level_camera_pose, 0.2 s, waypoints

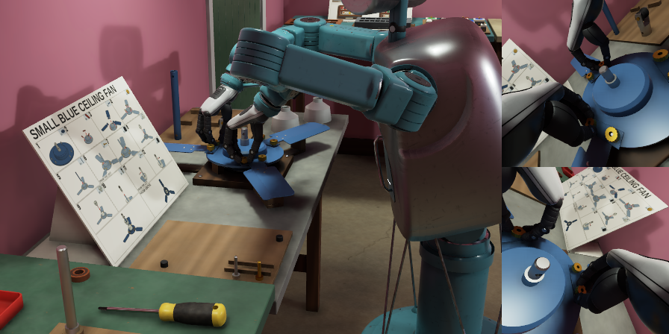R -97 541 1606, 0 100 0, -84 0 -54, 10, tips 13 34 124, 23 59 124, 5 59 124. L -24 540 1478, 0 100 0, 95 0 -31, 10, tips 15 -35 123, 24 -61 125, 6 -59 124. Base. Camera 616, -1 36 93, 100 2 0
R476635652500600500416500446010t500500500i500500500m500500500 L494635619500600500595500469010t500500500i500500500m500500500 B500500500

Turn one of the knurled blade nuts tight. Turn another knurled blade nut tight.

R475635651500600500401500514000t505521492i498492497m500491496 L494635620501600499552499415000t502481493i498510497m499508496
